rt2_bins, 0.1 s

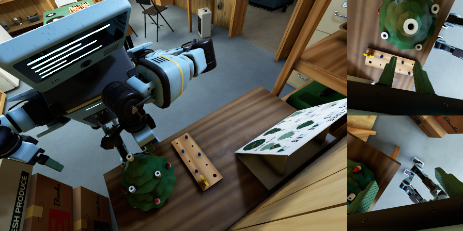R 333 -252 278, -1 -1 -100, -70 -71 1, 110. L 466 67 277, 0 1 -100, -100 -6 0, 32. Base. Camera 746 67 727, -58 22 -78, 51 85 -13

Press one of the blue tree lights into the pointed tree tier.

0 128 128 128 128 128 128 0 125 142 115 128 128 134 180 128 128 128
